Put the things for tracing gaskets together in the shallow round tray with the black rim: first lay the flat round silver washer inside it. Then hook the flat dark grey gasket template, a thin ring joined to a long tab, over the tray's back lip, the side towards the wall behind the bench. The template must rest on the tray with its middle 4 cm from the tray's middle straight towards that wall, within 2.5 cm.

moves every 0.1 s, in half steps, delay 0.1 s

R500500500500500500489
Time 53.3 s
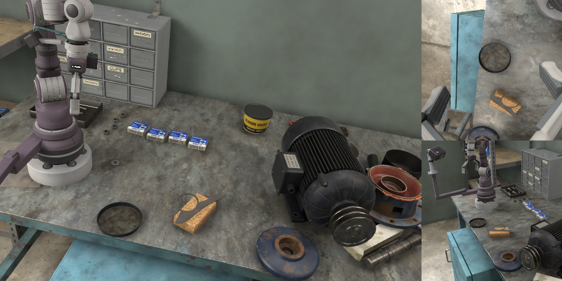C534 R442598419493599489476509597092e416564456

R508504504502498499500
R520512508506496498478
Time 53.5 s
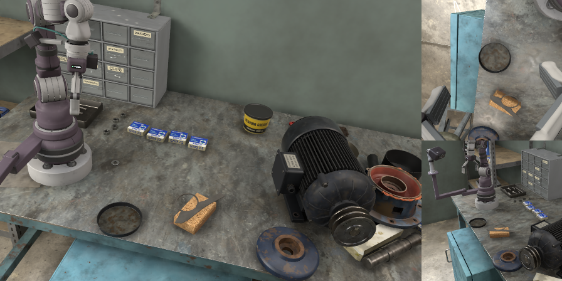C534 R442598420493599489476509597091e416564456

R542526516512492498500
R562540528518486498473
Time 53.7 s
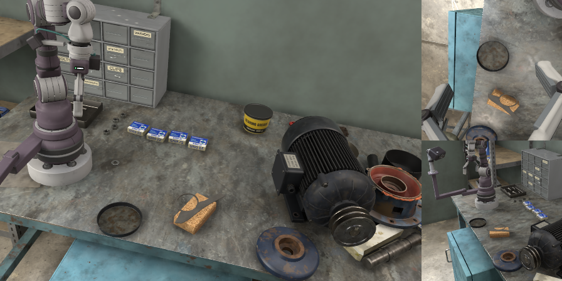C534 R445600421494599492474506596079e417564455

R580554543523482498500
R587566555525480499478
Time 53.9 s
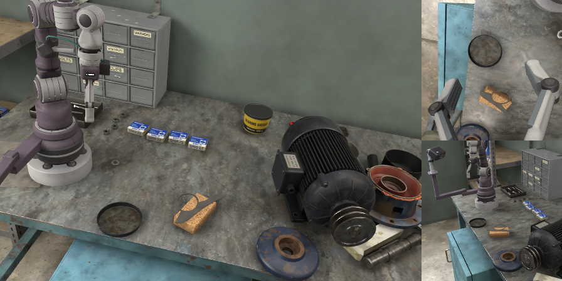C534 R451604424494600498469500595061e419564453

R589574567526480501500
R582580578522478502484
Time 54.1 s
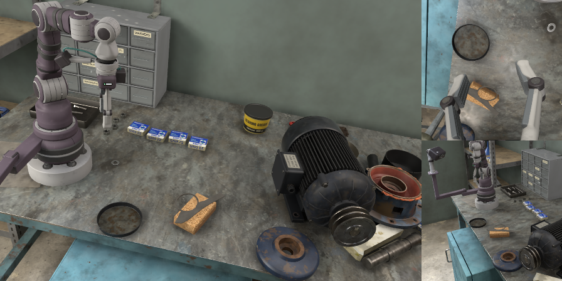C534 R459610429494600505464493593048e423565451

R572584586519478506500
R562586592514478510500
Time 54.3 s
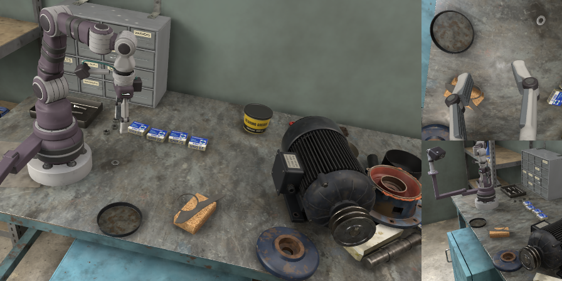C534 R466617436491599510458487590038e428567450

R546590596509478514500
R532592597506476515500
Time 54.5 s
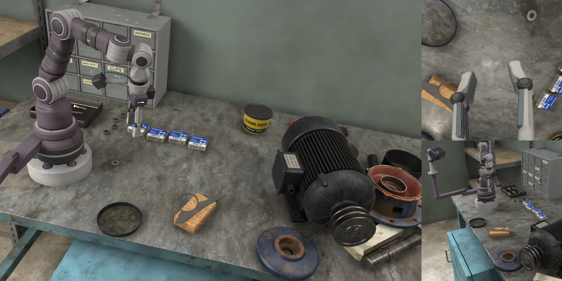C534 R470624444486598513453482586037e433569452

R515596599500472517500
R501598596494470517500
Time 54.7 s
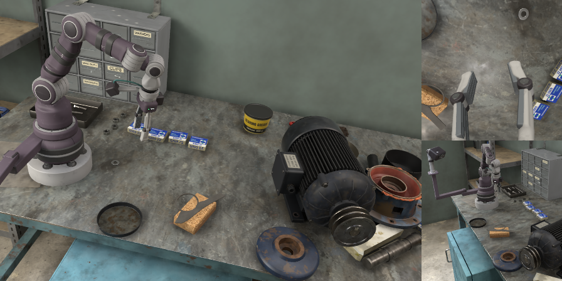C534 R472632453480597512447479582037e438571455

R484594589485466518500
R472588579480464516500
